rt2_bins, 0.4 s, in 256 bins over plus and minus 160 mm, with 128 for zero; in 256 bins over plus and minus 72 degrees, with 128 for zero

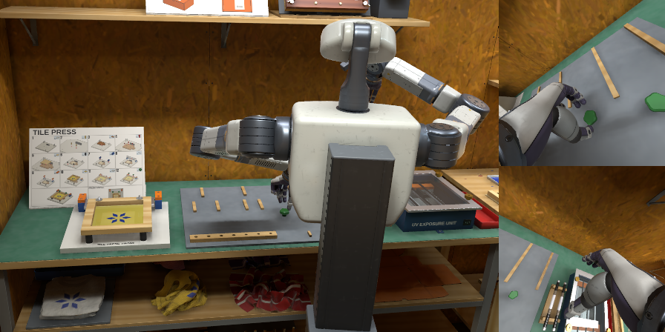R 612 -125 405, 0 0 -100, 100 0 0, 96, tips 15 -12 123, 21 106 124, 4 106 125, -13 107 122, -28 104 102. L 550 121 63, 1 0 -100, -93 -37 -1, 46, tips 15 -16 124, 23 -77 126, 6 -77 125, -10 -40 66, -22 -39 60. Base. Camera -1201 210 869, 93 3 -36, 4 -100 4

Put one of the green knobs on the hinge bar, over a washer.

0 128 128 128 128 128 128 0 128 128 128 128 128 128 128 128 128 128 128 128 128 128 128 128 131 114 129 129 119 131 128 128 128 128 128 128 128 128 128 128 128 128 128 128 128 128 128 128
